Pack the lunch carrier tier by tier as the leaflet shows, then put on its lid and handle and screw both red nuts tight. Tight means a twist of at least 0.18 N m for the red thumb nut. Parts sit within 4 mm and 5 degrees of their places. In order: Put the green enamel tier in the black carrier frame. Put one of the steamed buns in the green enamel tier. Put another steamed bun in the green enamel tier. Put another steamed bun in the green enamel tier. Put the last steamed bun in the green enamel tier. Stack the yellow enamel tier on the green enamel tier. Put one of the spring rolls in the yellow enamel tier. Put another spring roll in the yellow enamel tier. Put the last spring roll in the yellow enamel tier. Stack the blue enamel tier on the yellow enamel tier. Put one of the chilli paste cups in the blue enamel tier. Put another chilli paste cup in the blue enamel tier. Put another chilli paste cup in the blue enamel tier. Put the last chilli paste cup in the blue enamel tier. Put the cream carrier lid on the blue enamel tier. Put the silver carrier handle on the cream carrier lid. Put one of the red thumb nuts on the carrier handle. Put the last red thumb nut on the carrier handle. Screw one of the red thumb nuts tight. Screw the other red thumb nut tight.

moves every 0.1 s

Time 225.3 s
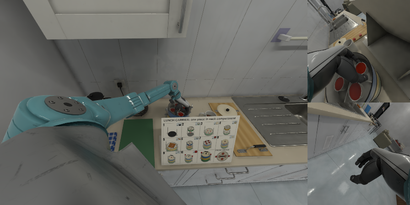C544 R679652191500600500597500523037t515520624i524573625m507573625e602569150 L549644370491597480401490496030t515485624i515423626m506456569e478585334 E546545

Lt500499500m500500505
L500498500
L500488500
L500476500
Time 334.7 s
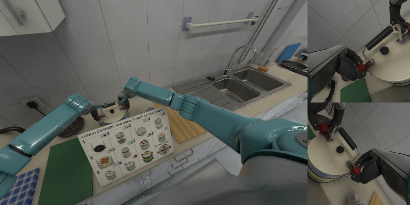C544 R459624372501600500425500566027t515525624i524567625m506568625e541577323 L419623350501600500561499421025t515473624i523432625m506433625e405573261 E474545

R501499501499454501500i500500501 L500500500500443501500t501499500i500503500
R500499501499462501500t501505500i500498500m500496500 L501499500500449501500t501499500m500502501
R500499501500478501500t501504500i500501500m500499500 L501500500500469501500t501497499i500499500m500499500
R499499500500497501500t501509498i500497499m500497499 L500500499500495501500t501492498i500502499m500502499e504496504
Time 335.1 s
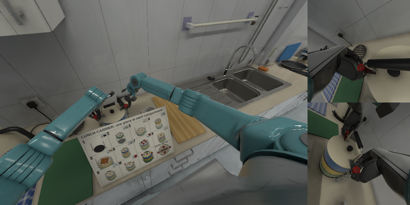C544 R459623372500600500404500529024t516527625i524566625m506566625e540572325 L420623350500600500594500466023t515472624i524434625m506434625e422572270 E474545

R499500500500518500500t501514496i499495499m500495498 L499500499500526500500t501486497i499505499m500505498
R499500500499535500500t501516495i499493498m500494497 L499500500499547500500t501490498i500504499m500504499
R498500499500546500500t501516495i499493498m500494498e500514492 L499500500499557500500t500489497i499504499
R498500500500552500500 L499501500500559500500t500488496i499505498m500504498
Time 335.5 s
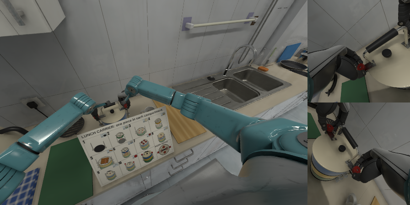C544 R459624372501600500430501571019t514530624i524564625m506564624e542576323 L420624350499600499555500416020t516470624i523434625m506435625e408574263 E474545

R498499500500556500500t503515496 L499501500500557499500t500487496i499506498m500505498e466491478
R498499501501559500500t504515496 L499500500500554499500
R498499501501560500500 L499500500500548499500t500487496m500506498
R499499500501553500500t503510498i499496499m500496499 L500499500501539499500t500491498i500505499m500504499
